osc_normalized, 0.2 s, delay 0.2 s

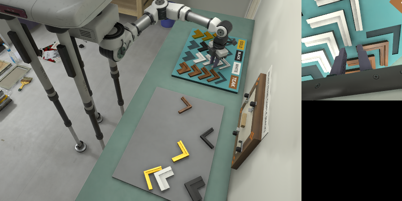R 718 268 55, 0 0 -100, 72 -70 0, 24. Base. Camera 721 -730 896, -22 58 -79, 93 36 0

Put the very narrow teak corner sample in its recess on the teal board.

[-0.055, -0.279, 0.013, 0.005, -0.010, 0.020, 0.51, 0.000, 0.000, 0.000]
